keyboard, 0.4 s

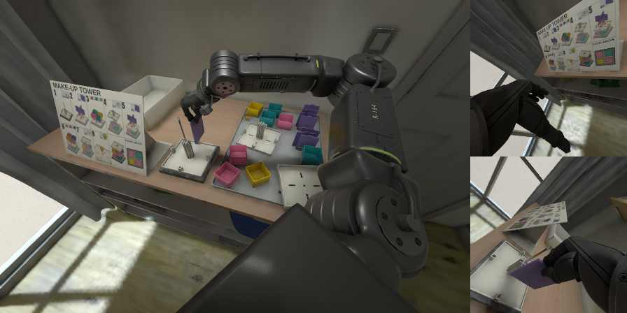R -129 303 416, -8 99 15, -91 -13 39, 0, tips 11 34 104, 20 43 105, 5 45 105, -9 35 47, -18 35 43. L -485 279 115, 0 100 0, 61 0 -79, 81, tips 13 10 103, 18 -89 104, 3 -90 105, -11 -90 102, -24 -88 86. Base. Head -38 49. Camera 527, 0 76 66, 100 0 0

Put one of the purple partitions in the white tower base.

R> a46 f8 s22 q7 thumb 2 0 0 index 0 -1 0 middle 0 -1 -1
